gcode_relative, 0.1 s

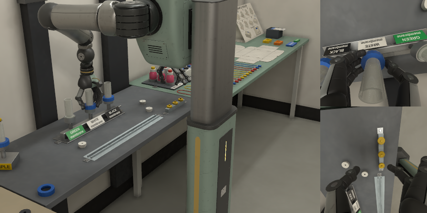R 314 -384 139, -2 0 -100, -100 0 2, 66, tips 0 -43 145, 23 103 129, 0 41 146, -23 102 129. L 499 9 107, 0 0 -100, 25 97 0, 52, tips 0 34 145, 23 -27 146, 0 -36 147, -23 -28 146. Base. Camera -738 1305 806, 51 -77 -38, -84 -55 -1

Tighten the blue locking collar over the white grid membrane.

T1 G91 G1 X0.0 Y0.0 Z0.0 A0.0 B0.0 C0.0 S65.7
T2 G91 G1 X0.4 Y0.1 Z0.7 A-0.1 B-0.4 C-11.2 S36.9
